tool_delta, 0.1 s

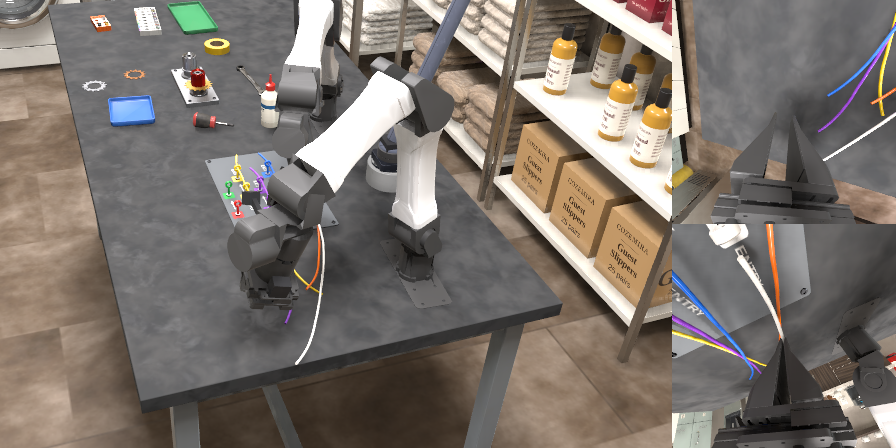R 18 894 1237, 30 89 -36, 94 -22 24, 2. L -89 864 997, -31 94 12, 91 27 31, 19. Camera 940, 4 59 81, 100 -6 0

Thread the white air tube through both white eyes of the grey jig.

R504498502500500501498 L500500500
